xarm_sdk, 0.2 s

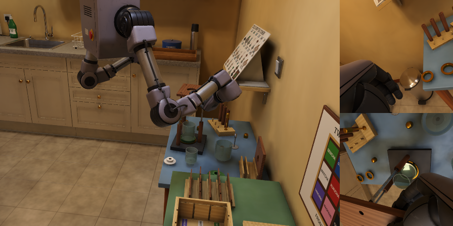R 390 -189 308, -11 99 4, 8 5 -100, 5, tips 15 36 124, 21 57 125, 5 56 125, -12 43 56, -28 40 51. L 346 284 249, 3 5 -100, -100 1 -3, 30, tips 15 -24 125, 22 -69 125, 5 -69 125, -11 -40 66, -27 -37 59. Base. Camera -398 -1255 792, 46 79 -40, 88 -48 5
right.set_servo_cartesian([389.9, -188.6, 307.8, -87.8, -4.9, 6.2])
right.set_gripper_position(48)
right.move_thumb(15.4, 35.9, 123.6)
right.move_index(21.3, 56.8, 125.2)
right.move_middle(5.0, 55.8, 125.1)
right.move_ring(-11.7, 42.6, 56.1)
right.move_little(-27.7, 40.1, 51.0)
left.set_servo_cartesian([345.9, 284.0, 249.4, -178.5, 3.0, -90.8])
left.set_gripper_position(267)
left.move_thumb(14.5, -24.0, 124.7)
left.move_index(22.5, -69.4, 125.1)
left.move_middle(5.0, -69.0, 125.4)
left.move_ring(-11.3, -39.7, 66.0)
left.move_little(-27.0, -37.3, 59.4)
base.move(0.0, 0.0, 0.0)

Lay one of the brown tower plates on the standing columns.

right.set_servo_cartesian([389.4, -188.5, 303.3, -87.6, -5.0, 6.2])
right.set_gripper_position(0)
right.move_thumb(20.1, 74.2, 101.9)
right.move_index(19.3, 33.7, 114.1)
right.move_middle(5.0, 39.5, 116.0)
right.move_ring(-11.6, 42.6, 56.0)
right.move_little(-27.5, 40.2, 51.0)
left.set_servo_cartesian([345.8, 283.9, 249.3, -178.5, 3.0, -90.8])
left.move_thumb(14.6, -23.7, 124.6)
left.move_index(22.5, -69.6, 125.9)
left.move_middle(5.0, -68.9, 124.9)
left.move_ring(-11.5, -40.0, 65.4)
left.move_little(-27.2, -37.2, 59.5)
base.move(-0.1, 0.1, 0.0)
